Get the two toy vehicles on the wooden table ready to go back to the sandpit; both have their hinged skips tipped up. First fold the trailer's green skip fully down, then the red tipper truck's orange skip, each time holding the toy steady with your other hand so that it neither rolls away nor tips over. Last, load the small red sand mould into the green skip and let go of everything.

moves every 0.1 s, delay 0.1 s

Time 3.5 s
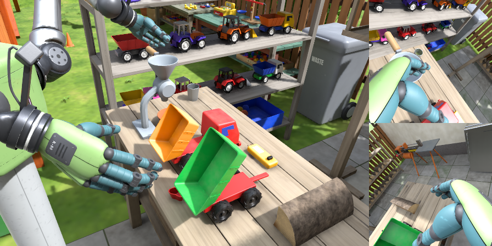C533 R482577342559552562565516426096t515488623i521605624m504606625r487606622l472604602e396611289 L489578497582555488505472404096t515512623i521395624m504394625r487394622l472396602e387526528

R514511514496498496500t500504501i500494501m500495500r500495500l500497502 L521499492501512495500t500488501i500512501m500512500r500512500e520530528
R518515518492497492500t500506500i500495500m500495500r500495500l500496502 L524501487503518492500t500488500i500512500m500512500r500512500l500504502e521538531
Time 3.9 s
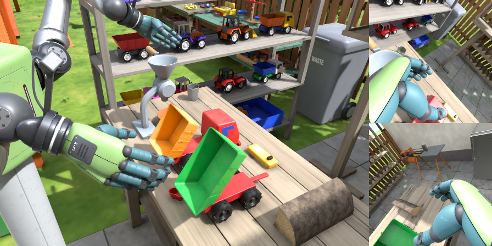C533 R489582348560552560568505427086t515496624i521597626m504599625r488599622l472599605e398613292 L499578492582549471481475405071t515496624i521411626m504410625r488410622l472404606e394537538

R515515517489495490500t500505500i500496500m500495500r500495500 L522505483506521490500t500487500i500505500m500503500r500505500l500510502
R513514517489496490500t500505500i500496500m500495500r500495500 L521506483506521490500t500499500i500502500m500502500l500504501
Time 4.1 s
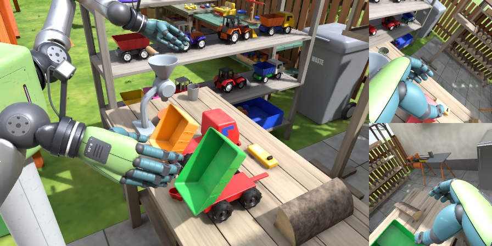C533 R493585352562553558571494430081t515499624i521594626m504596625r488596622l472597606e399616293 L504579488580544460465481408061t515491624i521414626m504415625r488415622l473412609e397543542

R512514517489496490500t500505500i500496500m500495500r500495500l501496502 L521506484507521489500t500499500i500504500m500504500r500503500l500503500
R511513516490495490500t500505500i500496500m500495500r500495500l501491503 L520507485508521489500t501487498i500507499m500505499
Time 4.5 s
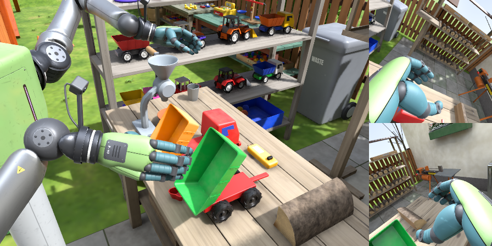C533 R498591359566552554573472438068t515505624i521589625m504589625r488589622l473590608e400622296 L512581479571538440436498423044t516480624i521422625m504420625r488418622l473416609e401552547

R510514516489495490500t500504500i500496500m500495500r500495500l500494500 L520508485509519488500m500498501
R509514516489496490500t500504500i500495500m500495500r500495500l500495500e499510505 L519508485509519488500e518535509
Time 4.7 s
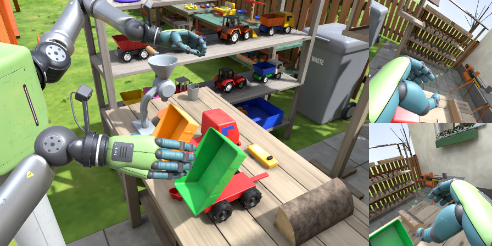C533 R500594362568552552573462444062t515508624i521586625m504586625r488586622l472583609e400624298 L516583475564536433426509434039t516476623i521423625m504421625r488418622l473416609e405557548

R507513515490496490500t500504500i500495500m500495500r500495500l500495500 L518508486509518488500m500499500e519544508
R507512514491495490500t500504500i500495500m500495500r500495500l500494500 L518508486509517489500e521547506
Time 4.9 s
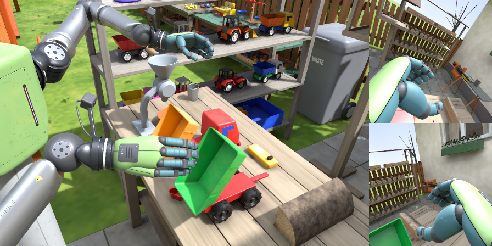C533 R502597366570551550571451449057t515511624i521583625m504583625r488583622l472580609e400627299 L520584472557535426418520446052t515486624i521419625m504419625r488418622l473416609e409564550

R506511513491496491500t500504500i500495500m500495500r500495500l500495500 L517508486509516489500e521543502
R506513514491496491500t500504500i500495500m500495500r500495500l500495500 L517507485509516488500e522537499
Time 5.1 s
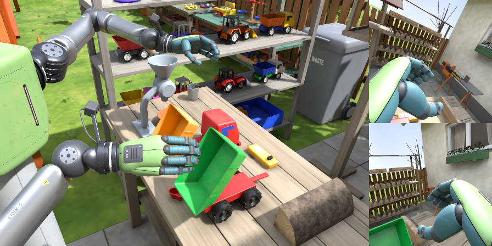C533 R504599368572549549569443456051t515513624i521580625m504580625r488579622l472576609e400629300 L523586468550536422414530459053t515487624i521419625m504419625r488418622l473416609e413574551

R506512514491496491500t500504500i500495500m500495500r500495500l500495500 L518508485509515488500e523528496
R505513514490495491500t500504500i500495500m500495500r500495500l500495500 L518509484510516487500e525519493
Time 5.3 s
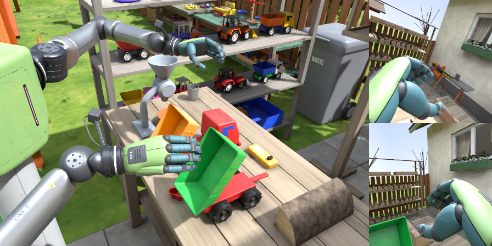C533 R505602371574548548567436462046t515516624i521577626m504576625r488576622l472573609e399631302 L527588465544537418413541472053t515487624i521419625m504419625r488418622l473416609e418583551

R505514515489495490500t500504500i500495500m500495500r500495500l500495500 L519510483511516487500e528512491
R506515516489495490500t500504500i500495500m500495500r500495500l500495500 L519511483512516487500e529504489
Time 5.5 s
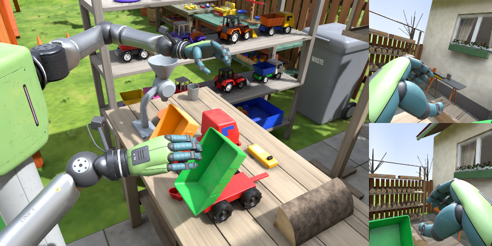C533 R507605374575547547563429470040t515518624i521574626m504573625r488573622l472570609e399633303 L531590461538539416415551486053t515487624i521419625m504419625r488418622l473416609e424587550

R505516517489495490500t500504500i500494500m500495500r500495500l500495500 L520511483512516486500
R505515517490495490500t500505500i500494500m500495500r500495500l500495500 L520513483512515486500
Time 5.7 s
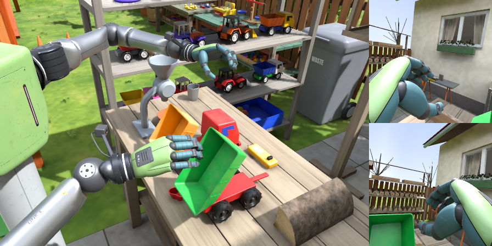C533 R508608378577545545558422479034t515520624i521570626m504570625r488570622l472567609e399636305 L535592457531544416420560501053t515487624i521419625m504419625r488418622l473416609e430588547

R504516517490496490500t500505500i500494500m500495500r500495500l501495500 L519513482512515486500
R504516518490496490500t500505500i500494500m500495500r500495500l501495500 L519514482513514486500
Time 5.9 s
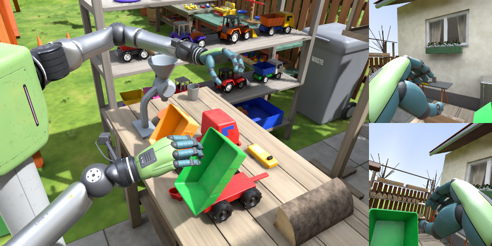C533 R509611382579543545553416487028t515523624i521566626m504567625r488567622l472564609e399639308 L539595454527548416428568516053t515487624i521419625m504419625r488418622l473416609e437587544

R504518519489495490500t500505500i500494500m500495500r500495500l500495500 L520516482514514487500
R503519520489495490500t500505500i500494500m500495500r500495500l500495500 L520517481515514487500
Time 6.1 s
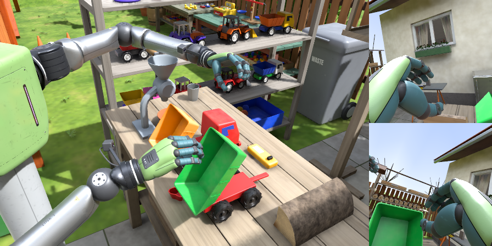C533 R510615386580540544547412495022t515526624i521562626m504563625r488563622l473560609e399643312 L543599450523553419438572530053t515487624i521419625m504419625r488418622l473416609e444586540

R503520521490495490500t500505500i500494500m500495500r500495500l500495500 L520519480516513487500
R504520521491496490500t500505500i500494500m500495500r500495500l500495500 L520524481517511488500
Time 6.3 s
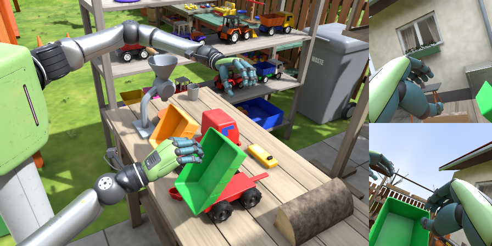C533 R511619390582538544540409505015t515529624i521559626m504560625r488560622l472557609e399647316 L547603446520561423449574545053t515487624i521419625m504419625r488418622l473416609e452582534

R504519520492496492500t500505500i500494500m500495500r500495500 L521526481519511488500
R505515515495498495500t500505500i500494500m500495500r500495500 L522529480520510490500
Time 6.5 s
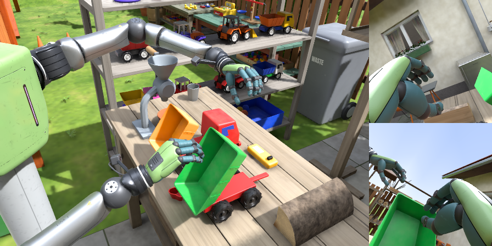C533 R512623395583535544533406512009t515532624i521555626m504557626r488557622l472554609e398652323 L551609442520568430460571558053t515487624i521419625m504419625r488418622l473416609e459579527

R505510510498499498500t499505500m500495500r500495500 L522533479521508492500
R504506505t499505500m500496500 L521538480522506495500
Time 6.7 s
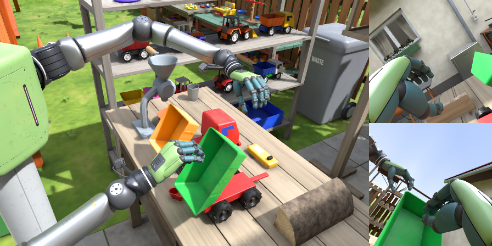C533 R513626398583534544530406516002t516535625i521552626m504554626r488554622l472553609e397656329 L556616438520577439470564571053t515487624i521419625m504419625r488418622l473416609e466575519

Rt500506500 L521541481522504499500
R500500500500500500500t500506500 L521545483520499503500
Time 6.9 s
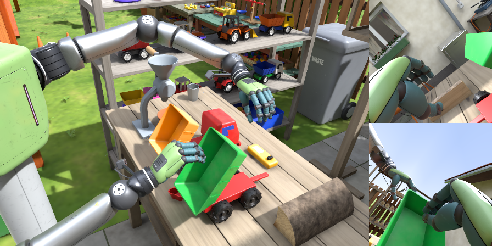C533 R514627399583534544530406516000t515538625i521551626m504551626r488551622l472553609e397657331 L561625435520585452475552582053t515487624i521419625m504419625r488418622l473416609e472572508

Rt501507498i500496499m500498499 L520549485517493507500
Rt502516493i499491496m500495497 L516548489512489508500
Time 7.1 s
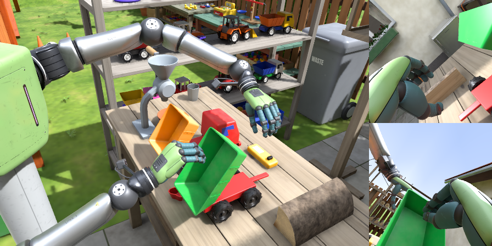C533 R514627399583534544530406516000t515541625i521552626m504551626r488551622l472553609e397657331 L565635432518592465472539588053t515487624i521419625m504419625r488418622l473416609e477572497

Rt501507497i500495498m500498499 L513544491507487508500
Rt501502499i500497499m500499500 L508536494504490506500
